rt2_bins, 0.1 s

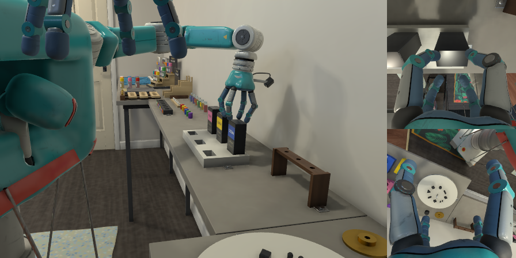R 294 -141 324, 0 0 -100, 0 100 0, 126, tips 0 -73 123, 72 0 123, 0 72 123, -72 0 123. L 413 452 137, -13 -5 -99, 91 -41 -9, 53, tips 0 38 125, 33 0 125, 0 -29 123, -28 0 123. Base. Camera 424 -423 321, -14 96 -25, 99 15 1

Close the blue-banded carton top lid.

0 128 128 128 128 128 128 0 128 128 128 128 128 128 128 128 128 128 128 128 129 129 135 130 121 128 143 128 125 128 126 128 127 128 128 128 128 128 128 128 128 128
